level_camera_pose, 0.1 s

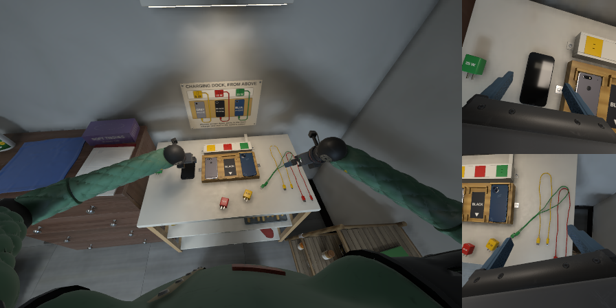R 307 612 465, -17 88 44, 94 0 35, 110. L -250 727 549, -5 87 48, 100 0 10, 100. Base. Head -6 50. Camera 1611, 0 77 64, 100 0 0
R577653366483588544594500535110 L437682387495587548600500510100 B500500500 E500500

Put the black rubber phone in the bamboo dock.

L437685390495587548600500510092
